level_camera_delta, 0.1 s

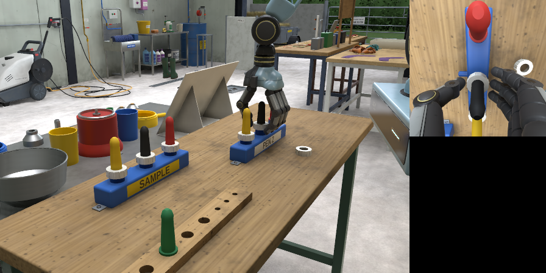R 172 344 1171, -1 100 0, 82 1 -57, 53, tips 0 -39 176, 30 37 178, 0 37 178, -30 37 178. Base. Camera 425, 0 31 95, 100 0 0

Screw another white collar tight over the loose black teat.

R500500501500501500498t500501500i500499500m500498500r500499500 B500500500
